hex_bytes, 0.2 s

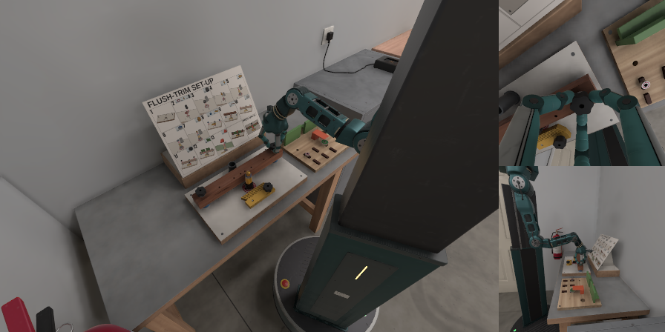R 73 620 697, 0 100 0, 94 0 -35, 27, tips 0 -22 151, 18 11 151, -19 11 151. Base. Camera 709, -3 72 69, 100 5 0

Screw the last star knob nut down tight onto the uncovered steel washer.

800800800800800800EB78007818498A585988A75685E88B800800800
